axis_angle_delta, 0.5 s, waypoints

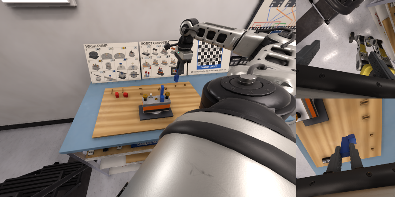R 281 -574 215, 0 -1 -100, 73 -68 1, 18. L 288 365 388, 0 0 -100, 0 -100 0, 110. Base. Head -51 45. Camera 92 -63 505, 45 -55 -70, -77 -63 0

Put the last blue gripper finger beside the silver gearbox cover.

right position: 2.2 14.9 6.9; rotation: 0.97 0.24 0.00 0.6; gripper: 0.0
left position: 0.0 0.0 0.0
